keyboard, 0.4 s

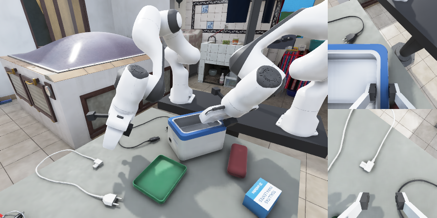R -195 389 507, -42 91 0, -1 0 100, 44. L 215 356 590, -22 80 56, 93 0 36, 20. Camera 475, 0 46 89, 100 1 0

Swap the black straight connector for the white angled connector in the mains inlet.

R> a14 f7 s9 k1 q16 j3 L> x20
